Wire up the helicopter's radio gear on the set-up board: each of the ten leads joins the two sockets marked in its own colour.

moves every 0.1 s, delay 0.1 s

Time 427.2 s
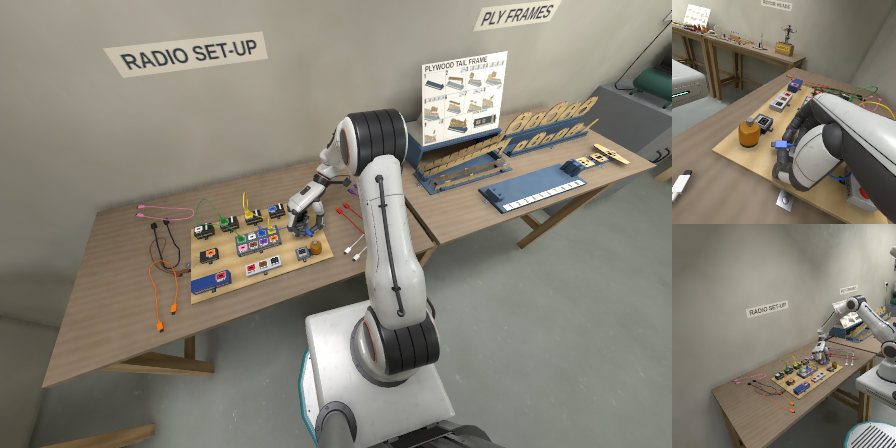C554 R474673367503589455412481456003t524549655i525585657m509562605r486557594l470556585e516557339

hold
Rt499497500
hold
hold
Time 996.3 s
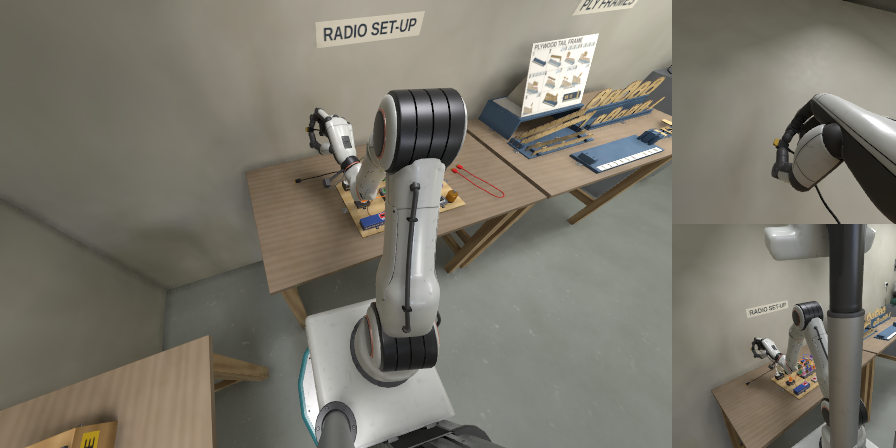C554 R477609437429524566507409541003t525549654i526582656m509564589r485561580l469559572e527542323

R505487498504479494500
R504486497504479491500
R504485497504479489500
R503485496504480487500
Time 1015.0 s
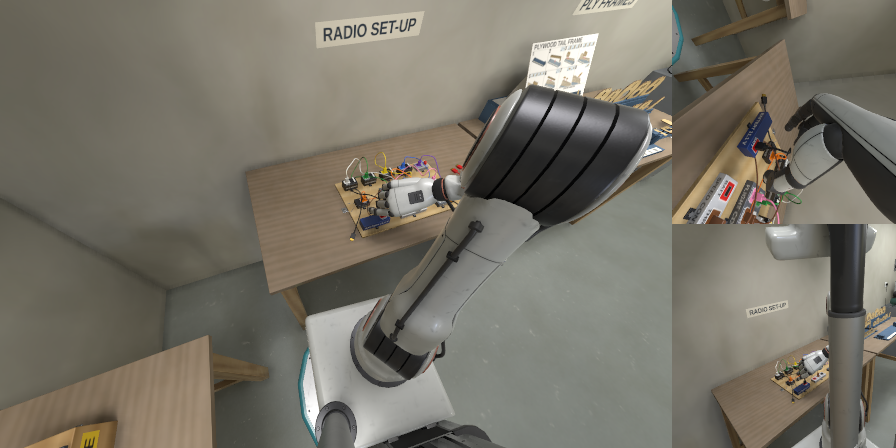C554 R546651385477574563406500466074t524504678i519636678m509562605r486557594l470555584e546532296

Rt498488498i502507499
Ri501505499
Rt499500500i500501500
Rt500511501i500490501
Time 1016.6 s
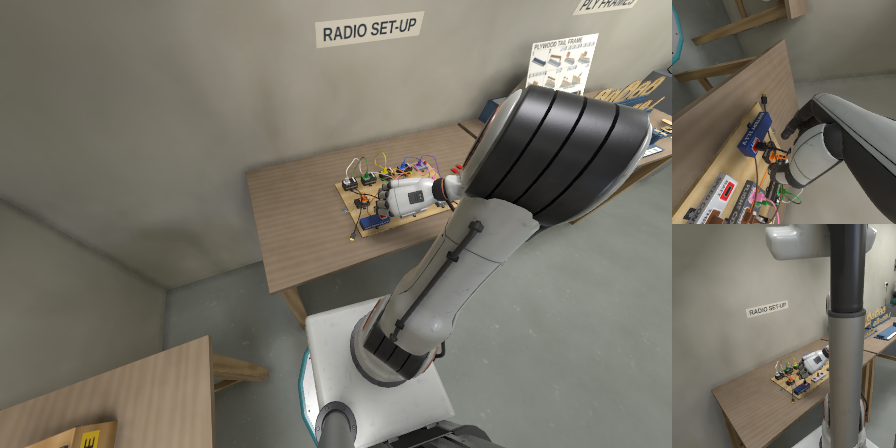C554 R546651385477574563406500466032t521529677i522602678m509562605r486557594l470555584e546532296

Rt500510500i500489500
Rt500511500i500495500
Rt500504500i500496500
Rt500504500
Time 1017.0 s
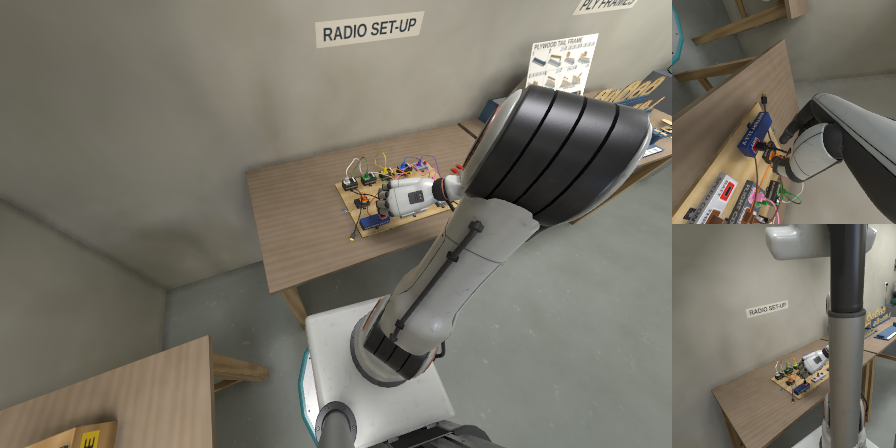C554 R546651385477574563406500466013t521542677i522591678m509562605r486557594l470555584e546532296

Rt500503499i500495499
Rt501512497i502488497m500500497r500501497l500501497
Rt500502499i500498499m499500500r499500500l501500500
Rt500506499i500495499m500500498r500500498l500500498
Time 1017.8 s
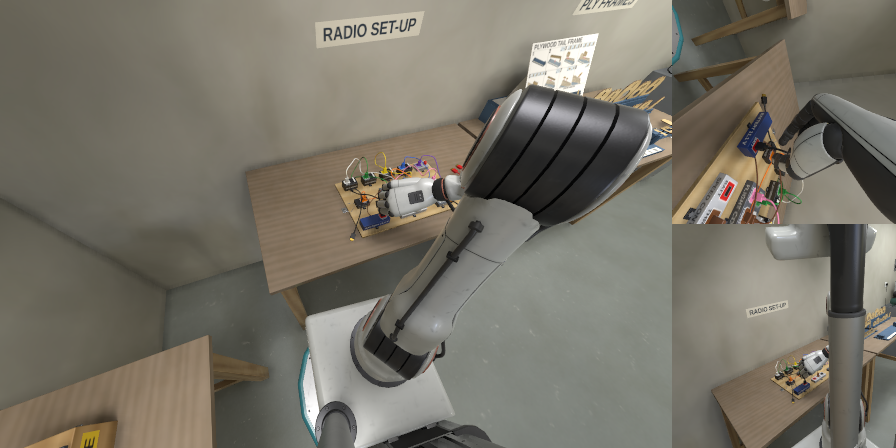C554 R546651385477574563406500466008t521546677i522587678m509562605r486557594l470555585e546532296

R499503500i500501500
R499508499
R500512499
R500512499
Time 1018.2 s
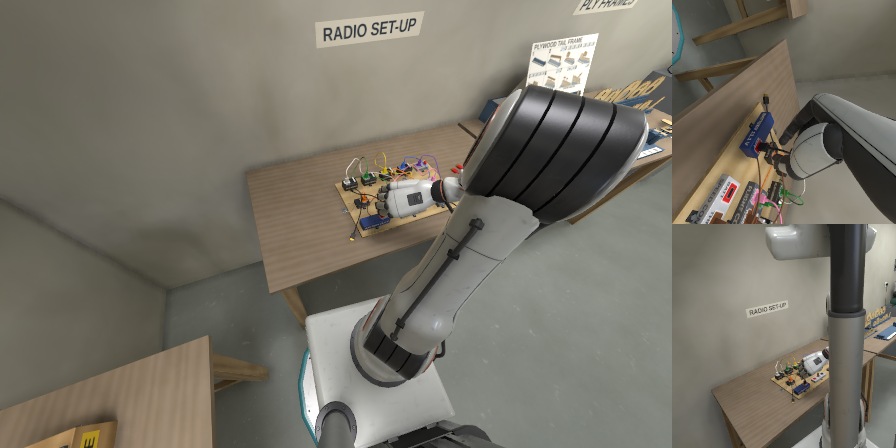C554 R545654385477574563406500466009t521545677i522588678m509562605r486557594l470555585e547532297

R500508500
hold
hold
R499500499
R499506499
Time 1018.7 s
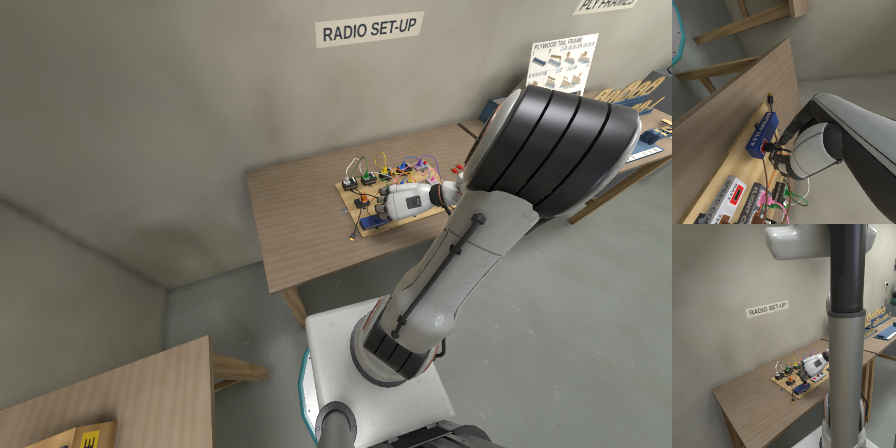C554 R545657385477574563406500466009t521545677i522588678m509562605r486557594l470555585e548533300

R499512500
R500511500
R500507500
R500503499
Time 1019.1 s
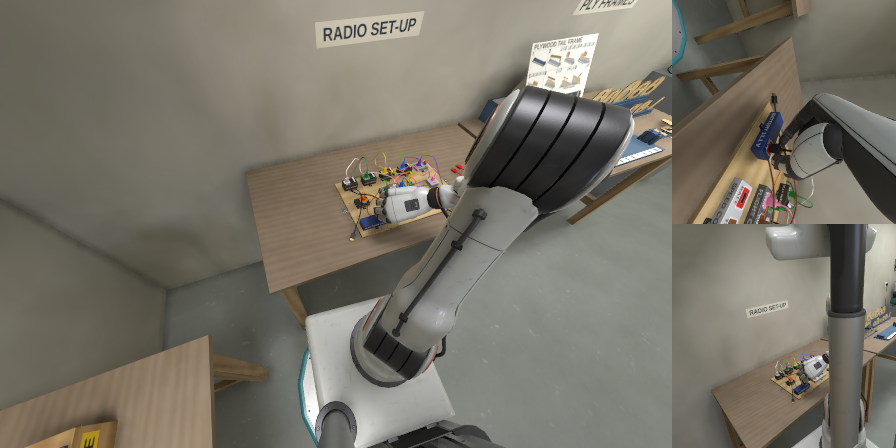C554 R545661385477574563406500466009t521545677i522588678m509562605r486557594l470555585e550535302

hold
hold
Rt500506500i500496500
hold
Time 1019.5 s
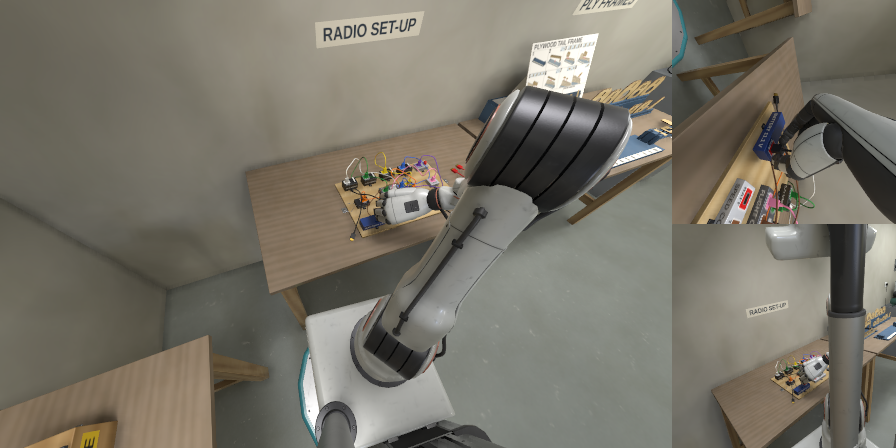C554 R545662385477574563406500466007t521546677i522587678m509562605r486557594l470555585e550535302

Rt500506500i500496500
Rt500501500i500499500
Rt501514495i502486495m500500498r500500498l501501498
Rt503528489i505473489m500499495r500500496l501501496
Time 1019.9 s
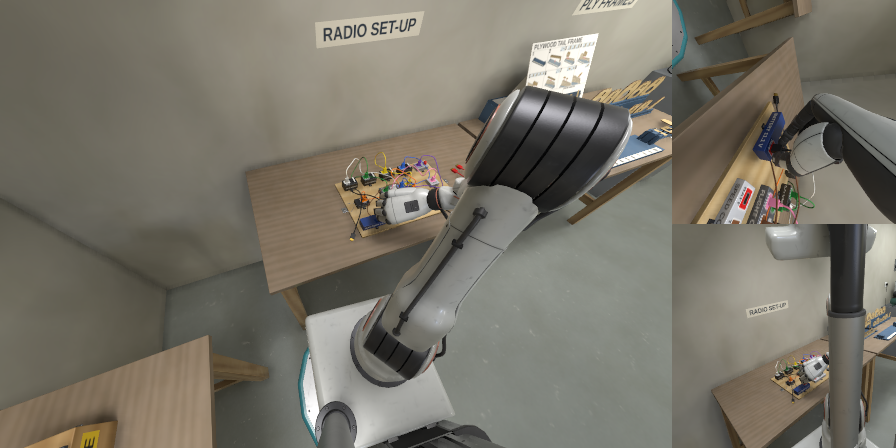C554 R545662385477574563406500466001t521550677i522584678m509562605r486557594l470555584e550535302

Rt505538483i507463483r500500496
Rm500500495r500500496l501501496
Rm500500495r500500496l501501496
Rr500500496
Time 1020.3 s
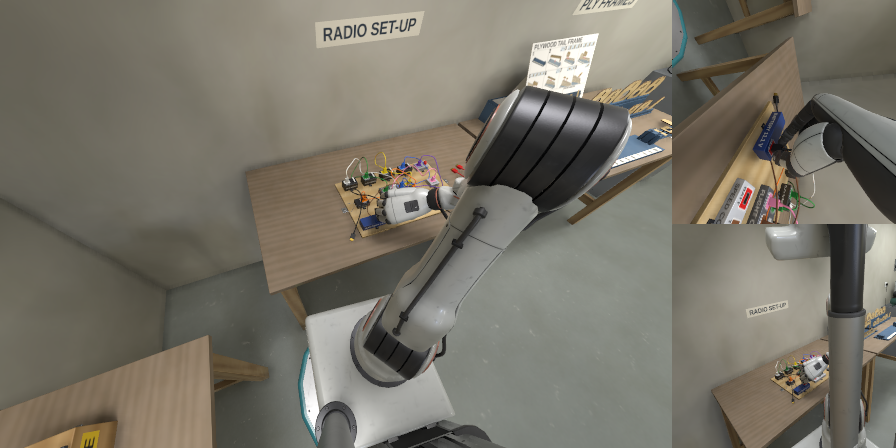C554 R545662386477574563406500466000t521552676i523583678m509562598r486557588l470557579e550535303

Rm500500496r500501496l500501497
Rm500500496r500501496l500501497
hold
R499498499m500500496r499501496l500501497
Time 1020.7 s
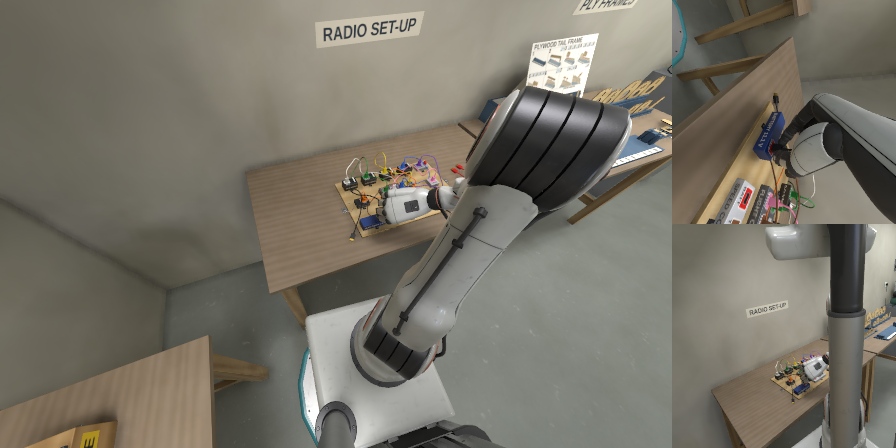C554 R545662386477574563406500466000t521552676i523583678m509562594r486558584l470558575e550535303

R499497499
R500496499m500501497r500502498l500501498
R500494499
R500493499m500502498r500502499
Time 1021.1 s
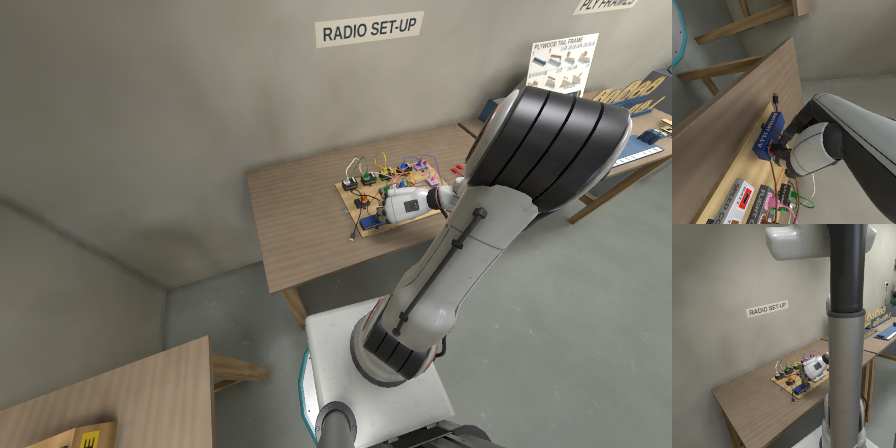C554 R545661385477575563406500466000t522552676i523583678m509562590r486559580l469559573e550535302

R500492499
R500491499
R500491498
R500490499
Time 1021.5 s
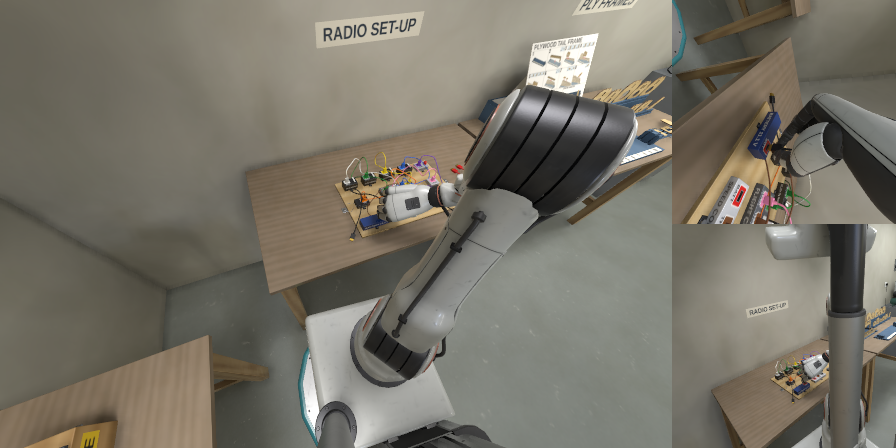C554 R545658385477574563406500466000t521553676i523584678m510564589r486560580l469559572e548534300

R500491499
hold
hold
hold
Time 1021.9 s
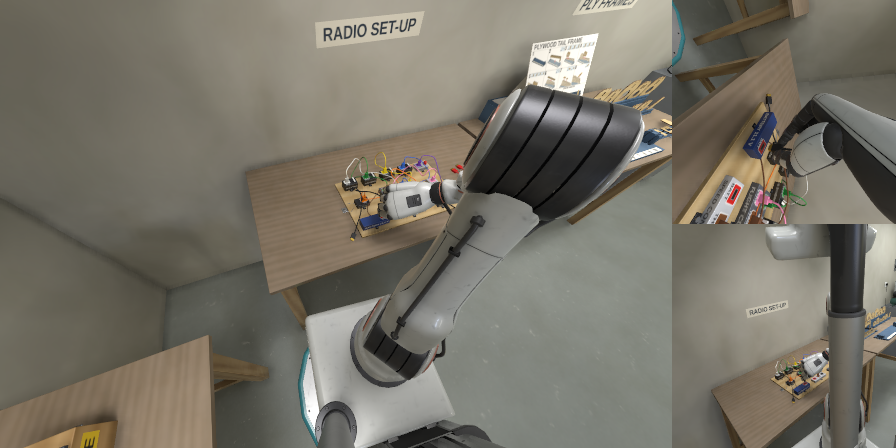C554 R545656385477574563406500466000t521553676i523584678m510564589r486560580l469559572e548533299

R500499500
hold
hold
hold
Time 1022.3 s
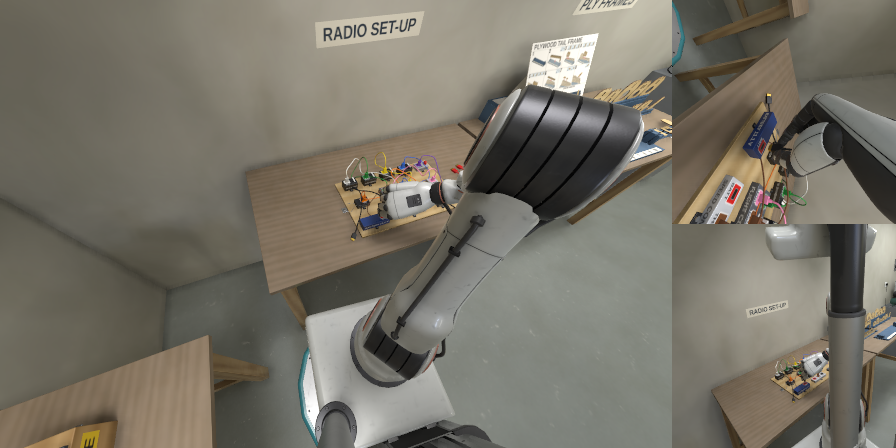C554 R545655385477574563406500466000t521553676i523584678m510564589r486560580l469559572e548533299

hold
hold
hold
hold
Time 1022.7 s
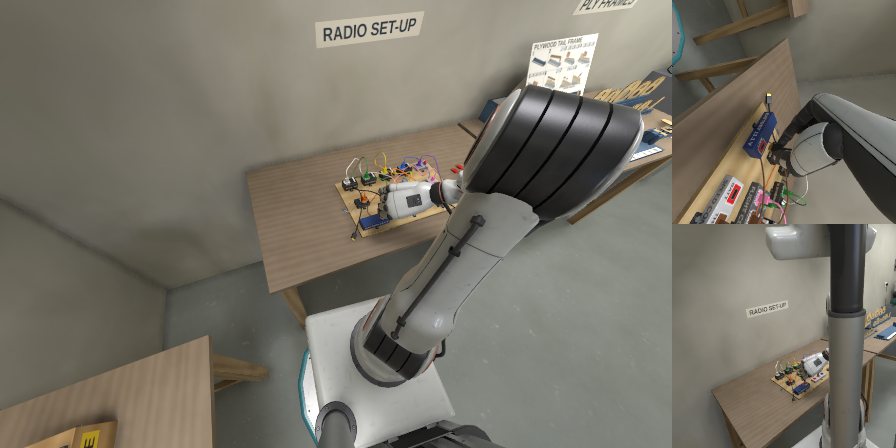C554 R545655385477574563406500466000t521553676i523584678m510564589r486560580l469559572e548533299

hold
hold
hold
hold
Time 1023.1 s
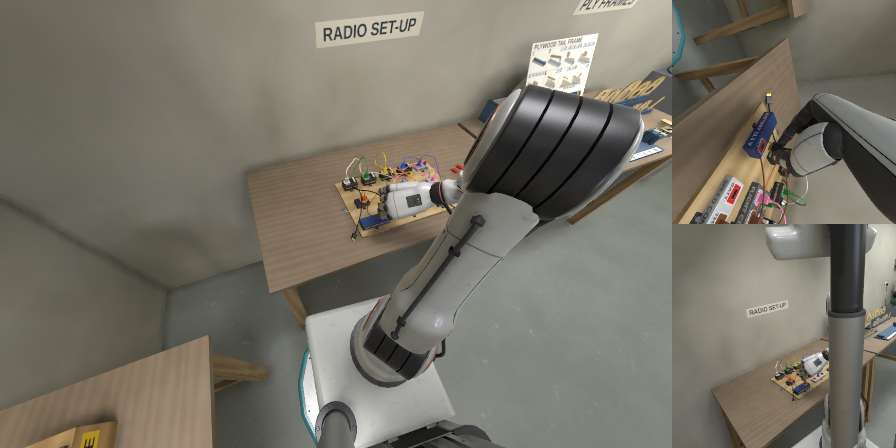C554 R545655385477574563406500466000t521553676i523584678m510564589r486560580l469559572e548533299

R506489495
R515477490501499501500
R528469489502499501500
R538468493502499502500
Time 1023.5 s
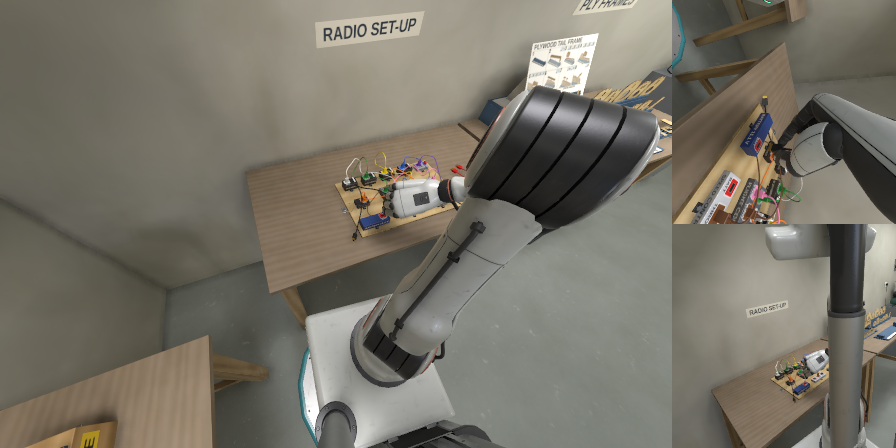C554 R550649383476574563406500465000t521553676i523584678m510564589r486560580l469559572e547532296

R546477501502498502500t505535485r499501499
R550490510502498502500
R548500516502498502500
R543507519503498502500
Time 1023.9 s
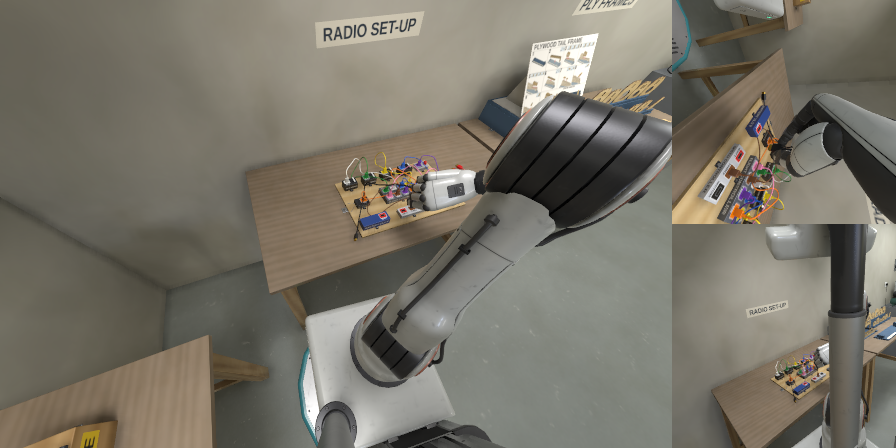C554 R572641385471570565408498462000t521552676i523584678m510564589r485561580l469559572e558536300

R534516520503499502500
R525523521502500501500
R517529521502500500500
R510533520502500500500
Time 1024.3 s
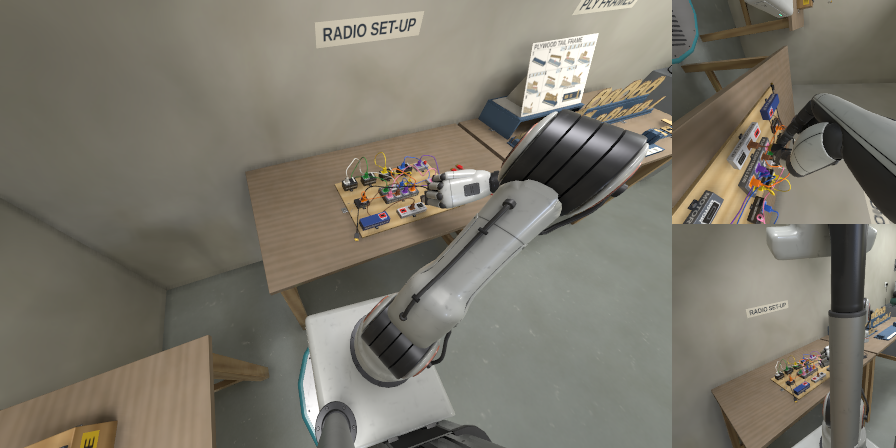C554 R583648393468568566409496460000t521552676i523584678m510564589r485561579l469559572e568544308

R504528516
R502520512
R500510506
hold
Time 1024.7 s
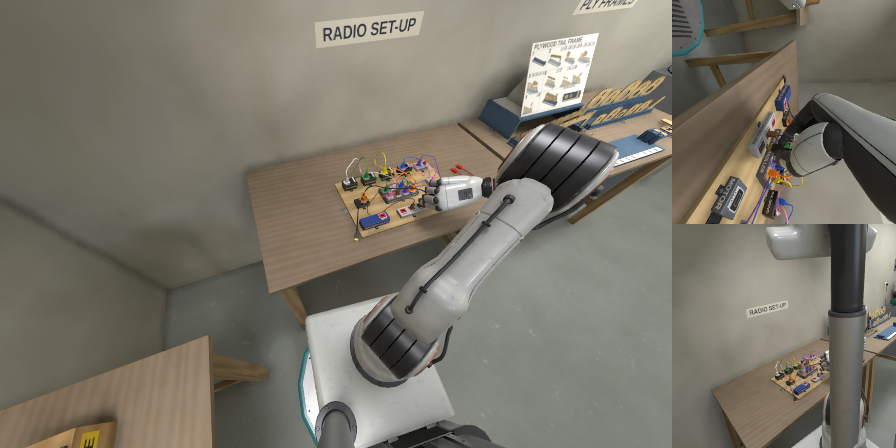C554 R585659400467567567409496459000t521552676i523584678m510564589r485561579l469559572e575553316

hold
hold
R499502501498501502500
R499504502495501504500
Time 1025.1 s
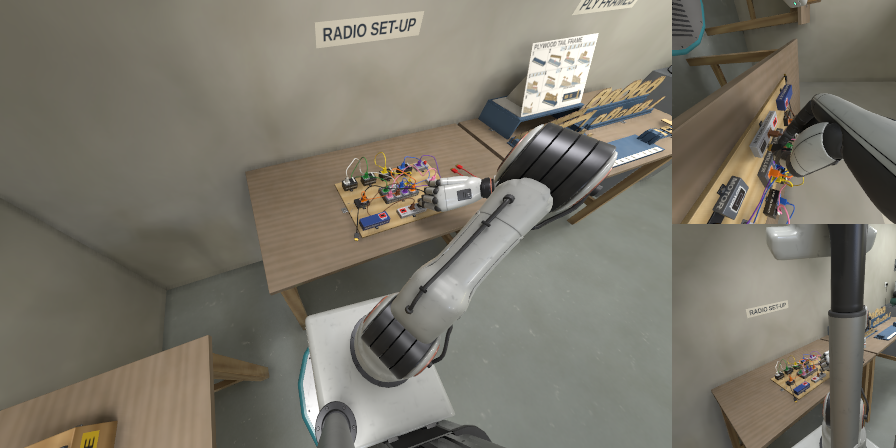C554 R585660400467567567408495460000t521552676i523584678m510564589r485561579l469559572e576553317

R500505502495501504500
R500504502497501503500
R499503501
R499503499
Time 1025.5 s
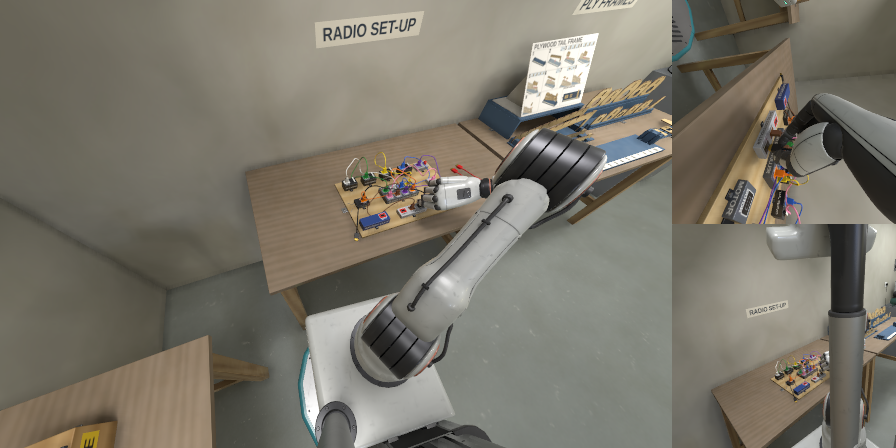C554 R585662401465569563408488462000t521552676i523584678m510564589r485561579l469559572e578556319

R499503499
R499503499
R499503499499500500500t507535485
hold
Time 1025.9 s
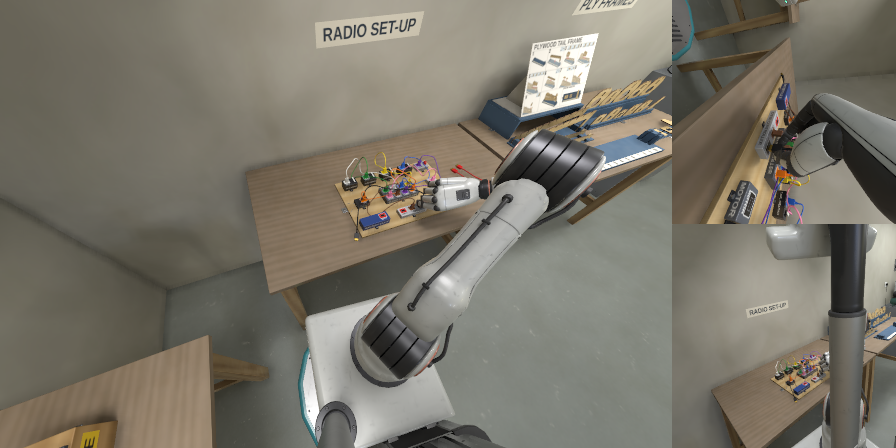C554 R585663401465569563408488462000t520553676i523584678m510564589r485561579l469559572e578556320

hold
R500500500
R500498499
R500497499
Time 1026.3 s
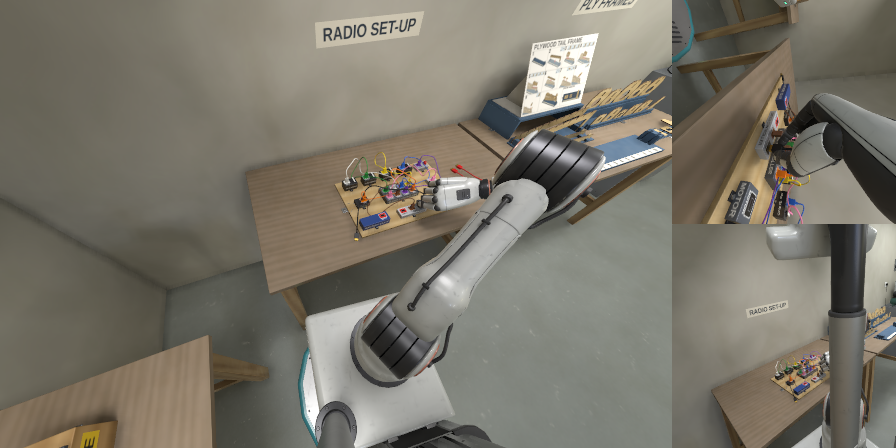C554 R585662401465570563408488462000t521553676i523584678m510564589r485561579l469559572e578556319

R499496499
R498497500
R497499501
R498501501
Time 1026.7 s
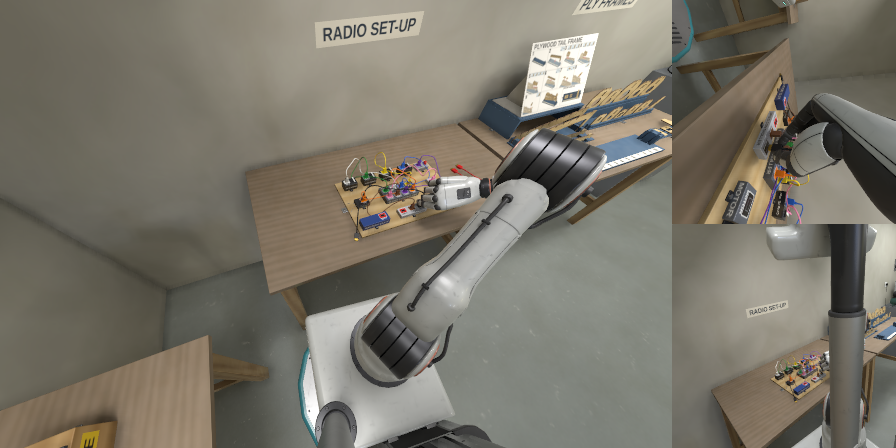C554 R585662401465570563408488462000t521553676i523584678m510564589r485561579l469559572e577556319

R499502500
R500503499
R499504499
R499503499
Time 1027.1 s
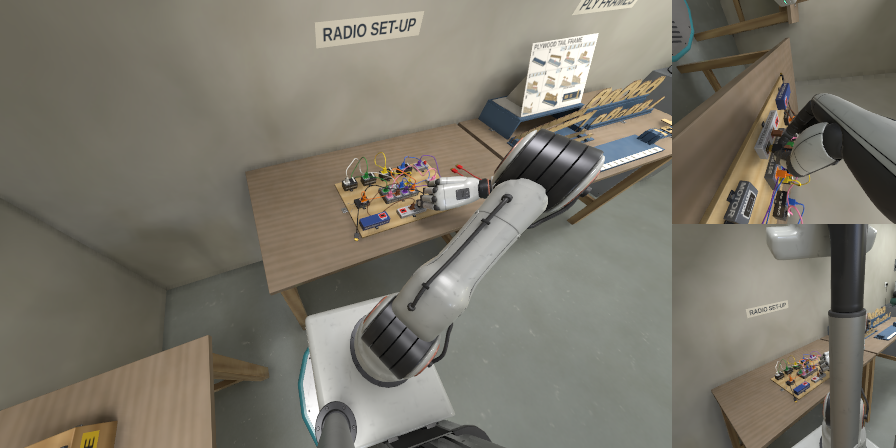C554 R585663401465569563408488462000t519553676i523584678m510564589r485561579l469559572e578557320

Rt511534485
hold
hold
R499500499
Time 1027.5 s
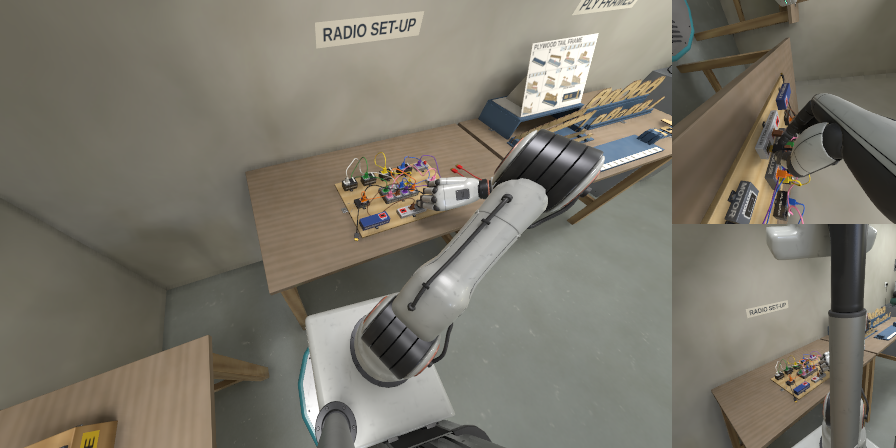C554 R585663401465569563408488462000t519553675i523584678m510564589r485561579l469559572e578557320

R500498499
R500497499
R500496499
R500497497
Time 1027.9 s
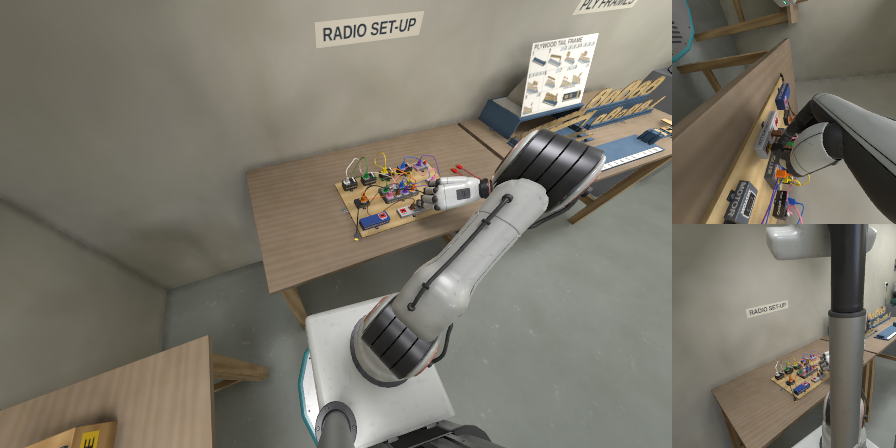C554 R585662401465570563408488462000t523553676i523584678m510564589r485561579l469559572e578556319

R501498496
R501500496
R500502498
R499504499
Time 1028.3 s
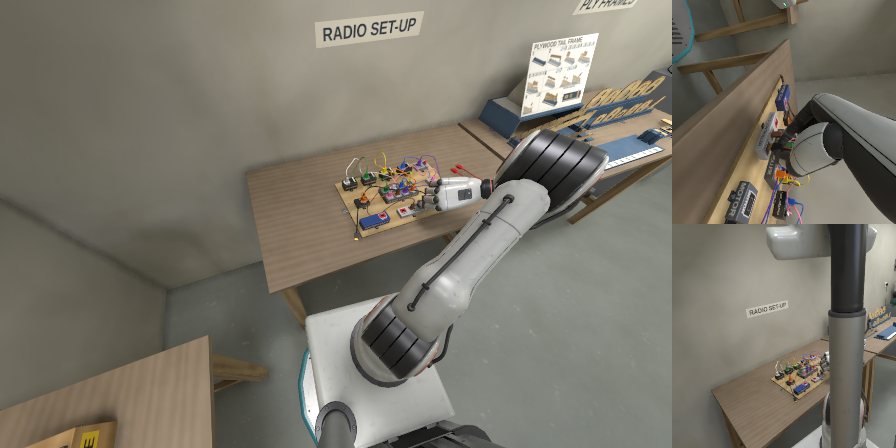C554 R586662400465570563408488462000t523553676i523584678m510564589r485561579l469559572e578556319

R499504500
Ri507463482
hold
hold
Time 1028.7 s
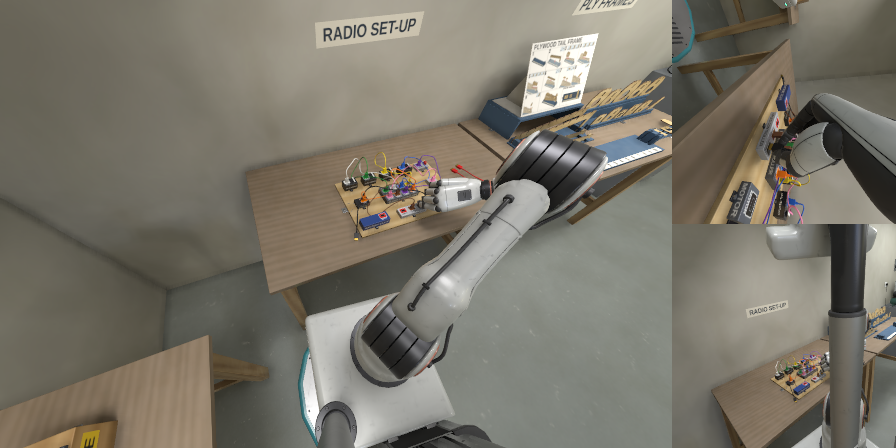C554 R586663400465569563408488462000t522553676i522584678m510564589r485561579l469559572e578556319

R499501500
R499498500
R499498500501500497500
R498498500502500495500
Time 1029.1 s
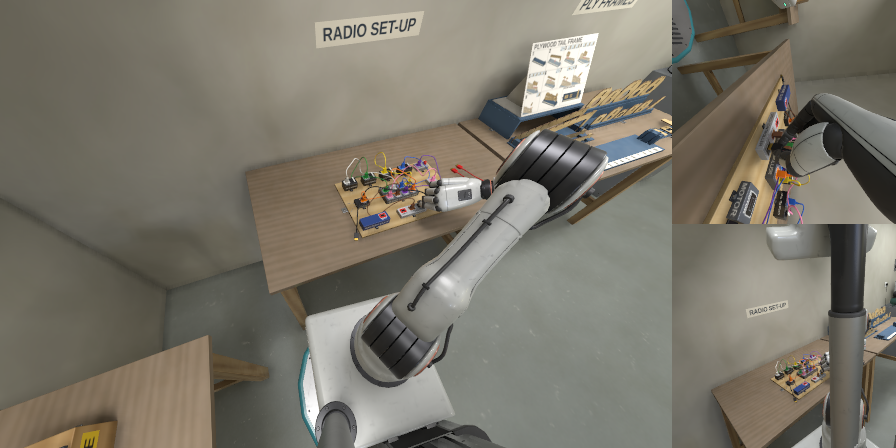C554 R586662400466570563408490462000t524553676i522584678m510564589r485561579l469559572e577555318

R498498500502500496500
hold
R500499499t505534486
hold
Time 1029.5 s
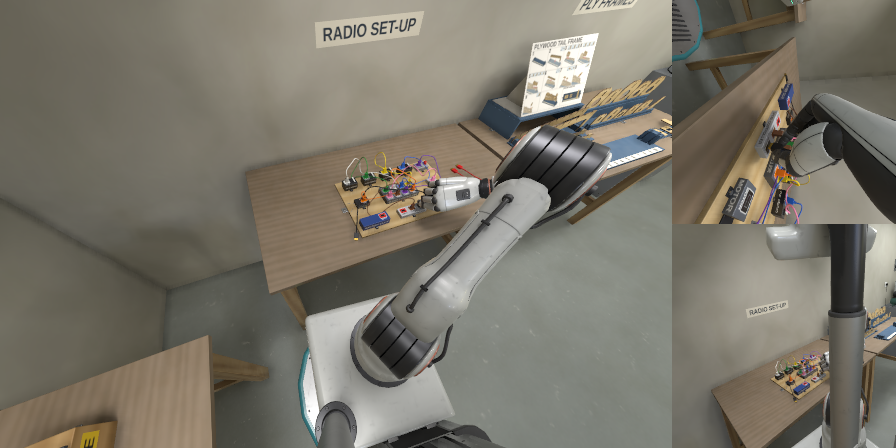C554 R586662400468570564408494462000t524552676i522584678m510564589r485561579l469559572e576554318

hold
R498498500499500498500
R498497500499500496500
R497497500498499493500
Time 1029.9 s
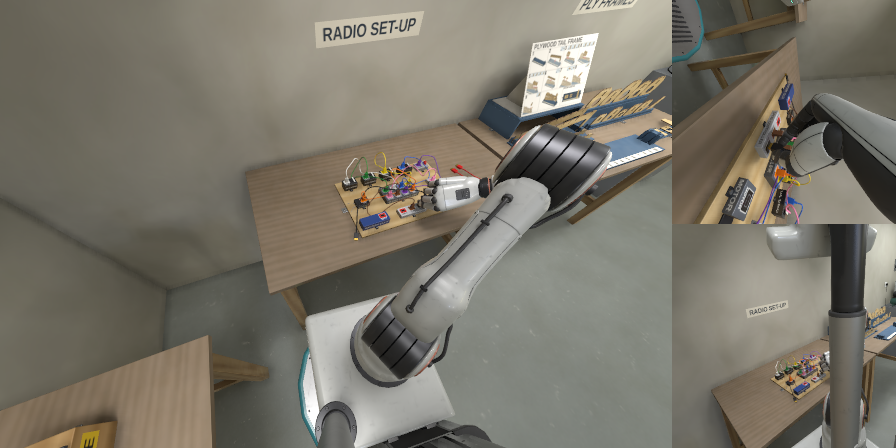C554 R586662400470571564408496462000t524552676i522583677m510564589r485561579l469559572e575553317

R497498500498499492500t504535485
R498499500
R499500500
R500502499
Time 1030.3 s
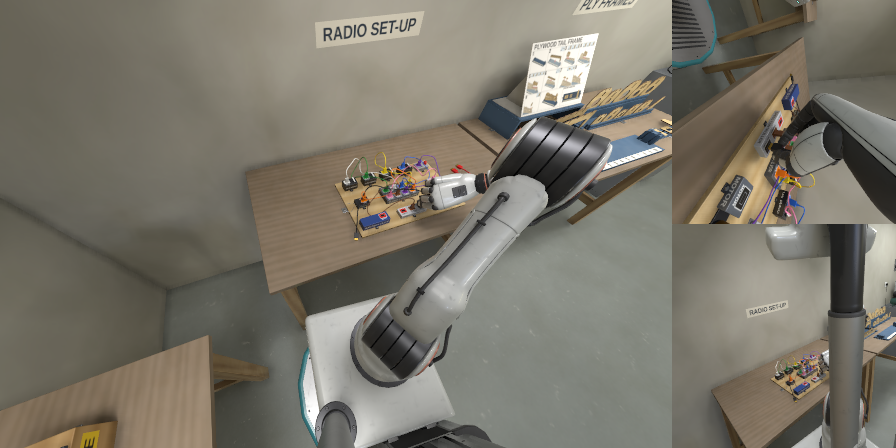C554 R585662401475574562408502461000t523552676i522583677m510564589r485561579l469559572e572550317

R500502499
R500501499
R499501499
hold
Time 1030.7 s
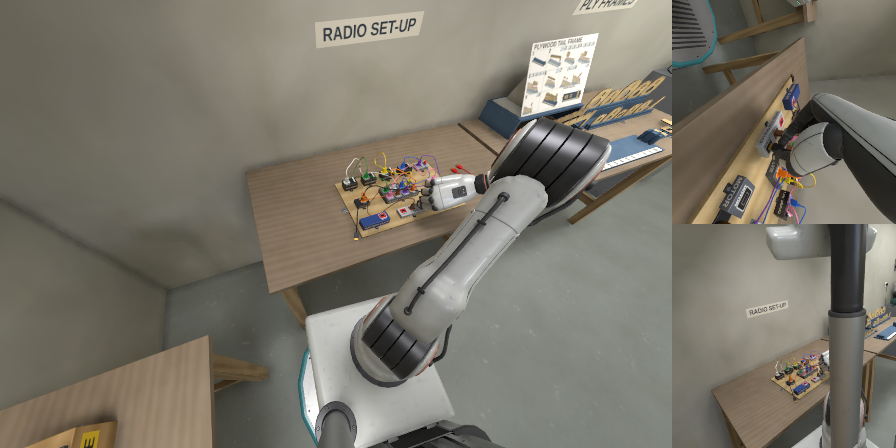C554 R585662401475574562408502461000t523552676i522583677m510564589r485561579l469559572e572551317

hold
R499501499499503500500
R498502499500506500500
R497502499501507500500
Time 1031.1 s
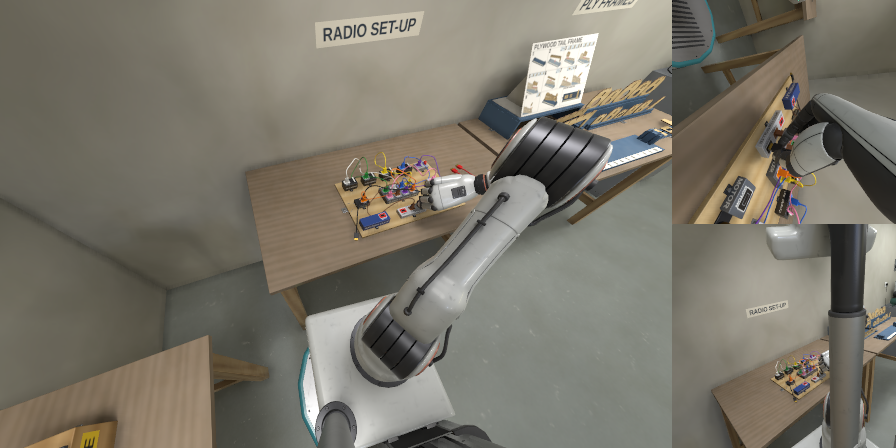C554 R585663401478574563406502465000t522552676i522583677m510564589r485561579l469559572e571550316

R498502499501506500500
R499501500500501499500
R499501501498496498500
R500502501499495499500
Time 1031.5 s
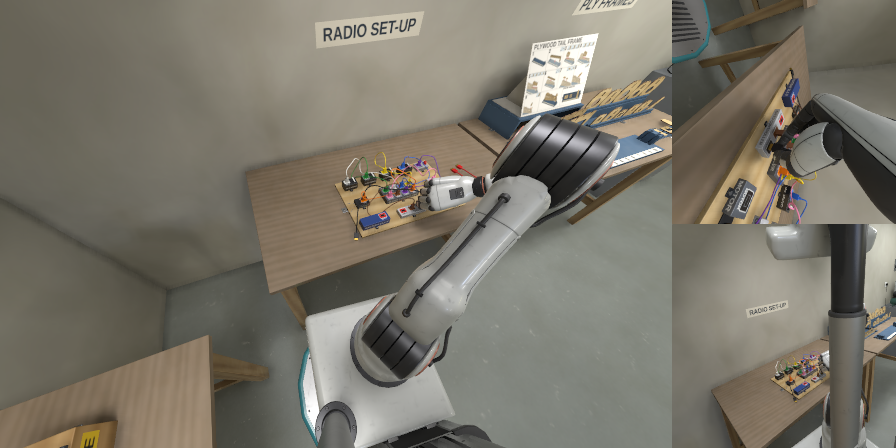C554 R585663401480575563406503467000t521552676i522583677m510564589r485561579l469559572e570549315

R501503499501496502500
R501503499501500503500
R500503500499504502500
R499503500499503500500
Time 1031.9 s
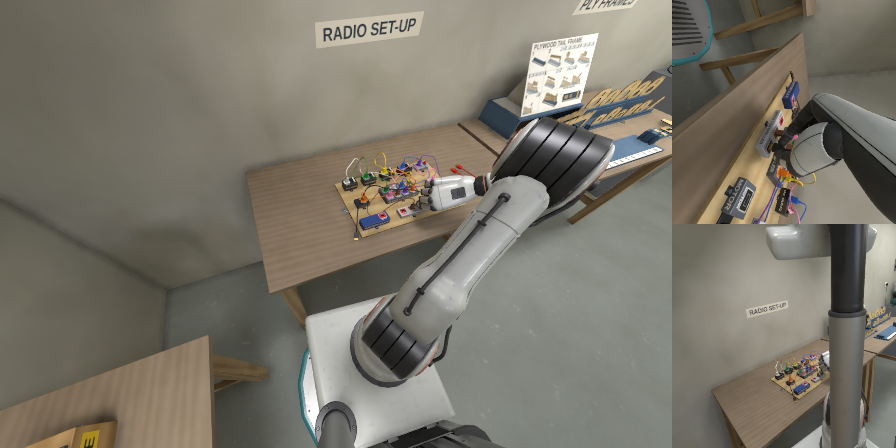C554 R585663401477574563406500466000t521552676i522584677m510564589r485561579l469559572e572550316

R499503500500500498500
R499503500
hold
hold
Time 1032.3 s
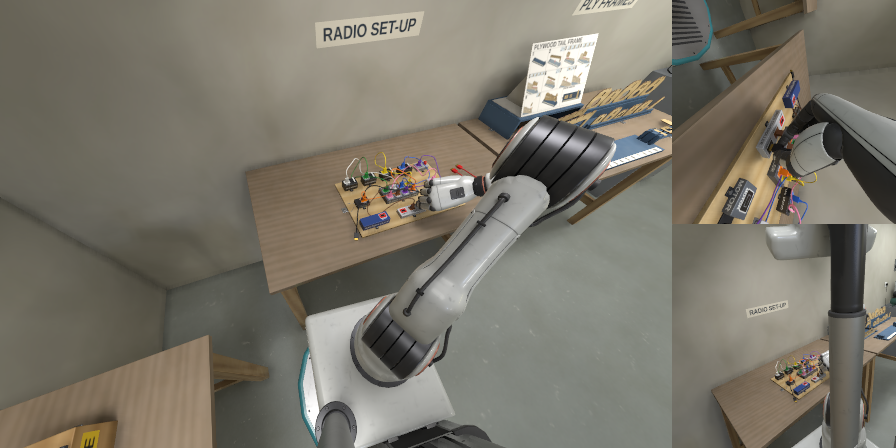C554 R585663401479574563406502466000t522552676i522583677m510564589r485561579l469559572e571549316

hold
hold
hold
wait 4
R501502500499501501500t503535486i507463483
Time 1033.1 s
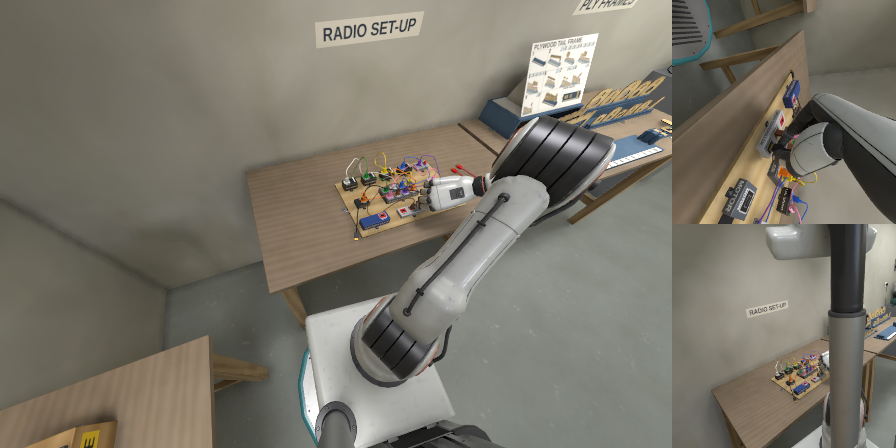C554 R585663401478574563406502466000t523552676i522583677m510564589r485561579l469559572e571549316

R501502500499502502500
R501503500500503502500
R501503500501503502500
R502503500500499501500
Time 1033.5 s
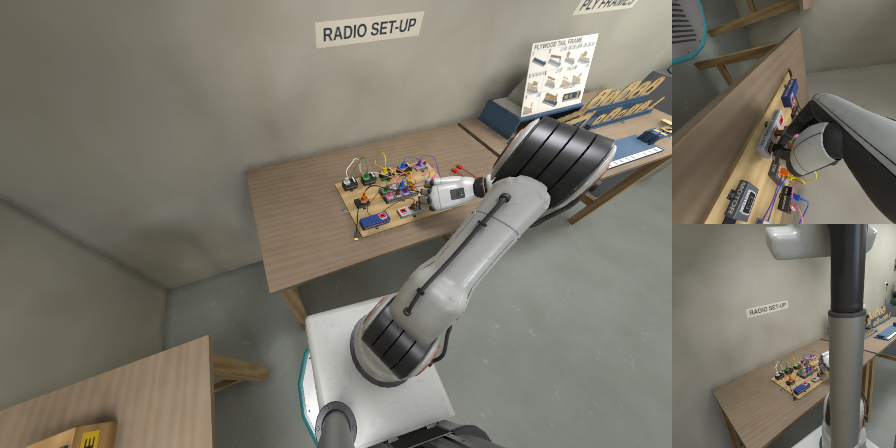C554 R585663401478574564405499469000t522552676i523583677m510564589r485561579l469559572e572550316

R502504501499496500500
R501505501499499499500
R501504501499502499500
hold
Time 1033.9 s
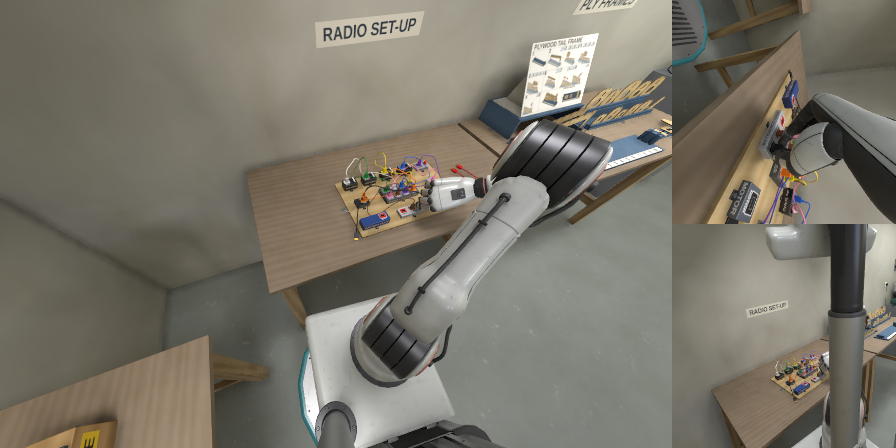C554 R585664400476574563406498467000t522552676i523583677m510564589r485561579l469559572e573551317

R501501500
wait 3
R502503500
hold
R502504501
R502505501
hold
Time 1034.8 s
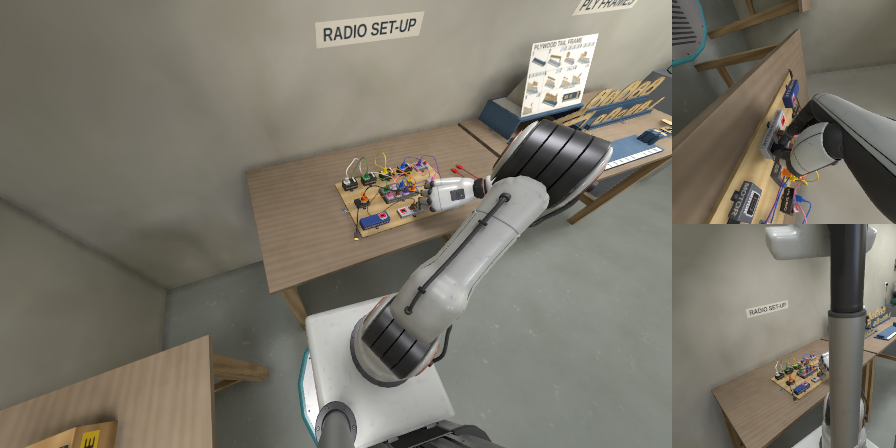C554 R586665401477574563406498467000t521553676i523584678m510564589r485561579l469559572e574551317

hold
R501502501
R501500501
R501500500
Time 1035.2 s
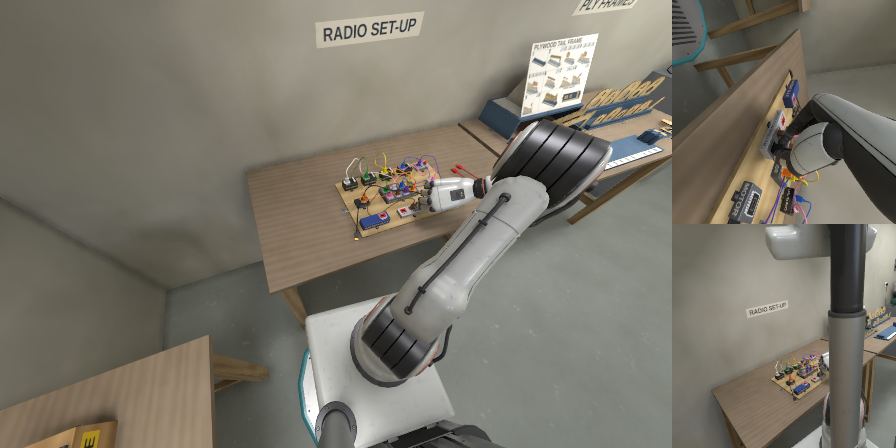C554 R585665401477574563406498467000t521553676i523584678m510564589r485561579l469559572e573551317

hold
R502500500
hold
Rt504531487i506465484
R501499500t503524491i505471488l500500499
R500499499t502517494i503478492r500501499
Rt501512496i501483494
Rt501510497i501486495l501500500
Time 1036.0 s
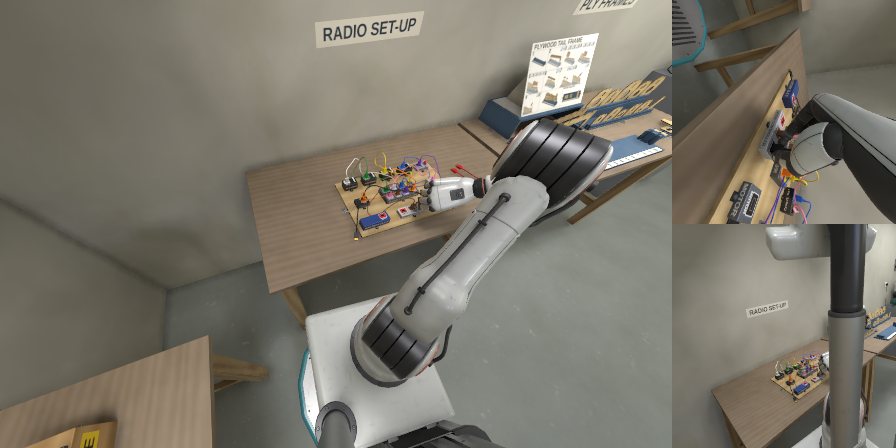C554 R585665400477575562405498467001t522551677i522584678m510564588r486562579l468559571e573551317

R501497500t501508497i502488496
R501496500t501507498i502490497
Ri502491497
Rt500506498
Ri501492498
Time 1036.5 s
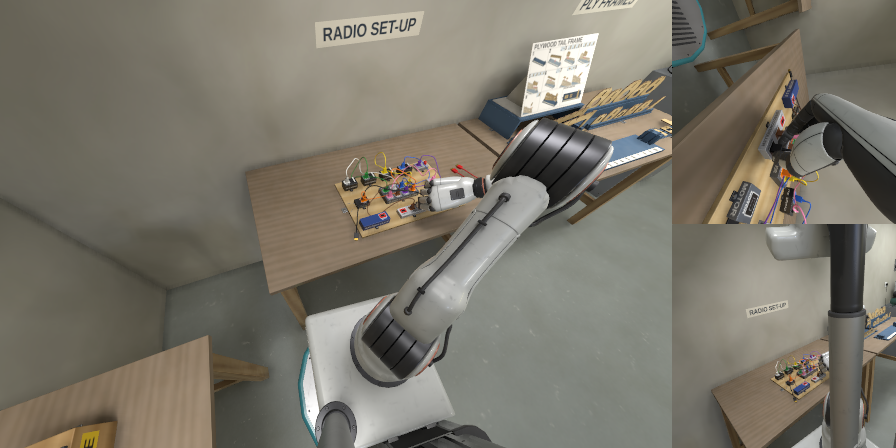C554 R585664400477575562405498467002t522550676i523585678m510564588r486562579l469559571e573551316

Ri500493498
Rt499504499i500494498
R500498499t500501500i500498499
R500499499t500499500i501500500
R500499498t501499500i501501500
R500498497t500498500i500501500
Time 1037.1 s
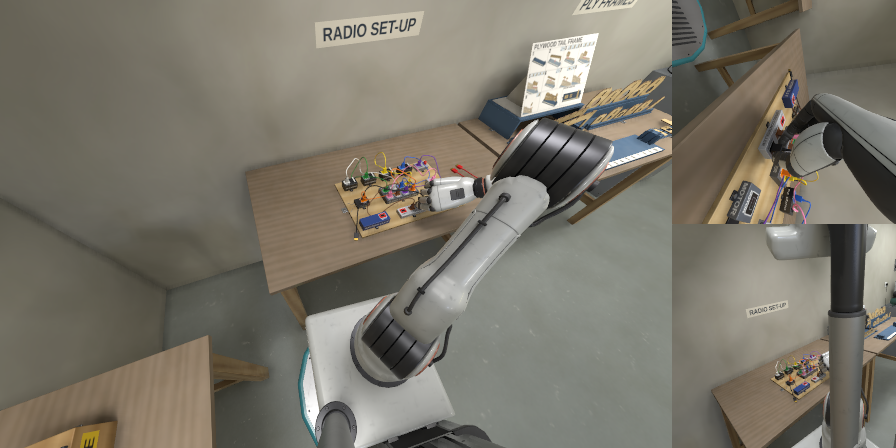C554 R585664400477575562405498468005t522549677i523586678m510564589r486562579l469559571e573551316

R502496492
R504492487t500499500
R505486483
R506479481t500498500m500498504r500498503l501498503
